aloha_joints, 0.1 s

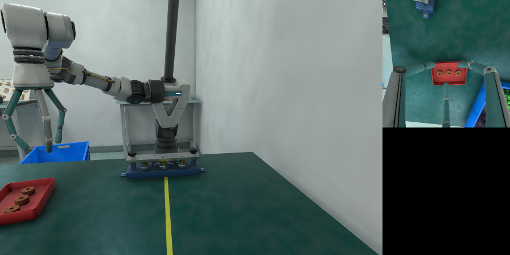R joints 146 60 -112 80 105 -102 54, 668 -511 158, 0 0 -100, 81 -58 0, 69, tips 0 -41 200, 35 20 200, -35 20 200. Torso joints 119. Base. Camera 1295 -349 329, -90 37 -24, 38 93 0
[2.544, 1.046, -1.960, 1.396, 1.832, -1.785, 0.939, 0.39, 0.000, -0.041, 0.200, 0.035, 0.020, 0.200, -0.035, 0.020, 0.200, 0.119, 0.000, 0.000, 0.000]

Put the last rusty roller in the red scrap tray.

done
